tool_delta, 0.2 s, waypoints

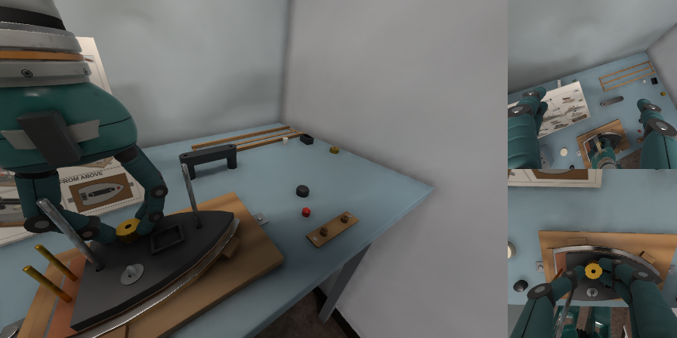R -150 158 133, 0 100 0, 82 0 57, 18, tips 0 -18 146, 12 17 147, -12 17 147. L -240 -177 311, -1 86 51, 99 -6 13, 126, tips 0 75 145, 12 -74 147, -12 -74 147. Base. Head -8 32. Camera 227, 0 53 85, 100 0 0

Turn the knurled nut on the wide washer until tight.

R501500500500500551485t500508497i500496498m500496498 L500500501500500500500 B500500500 E500500
